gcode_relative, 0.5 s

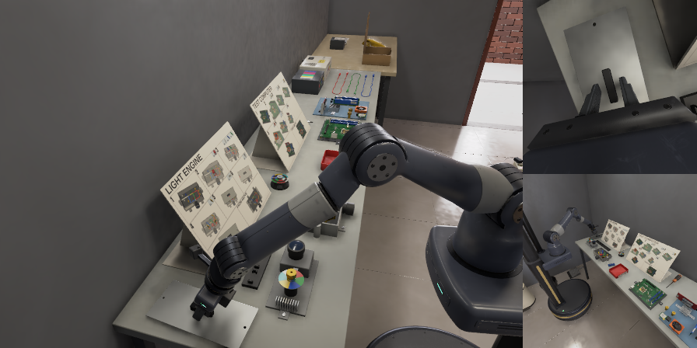R 729 153 25, 41 -12 -90, -28 -96 0, 36. Base. Camera 508 721 771, 11 -84 -53, -99 -11 -2

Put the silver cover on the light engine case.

G91 G1 X0.0 Y0.0 Z-1.0 A0.4 B0.3 C0.0 S1.9
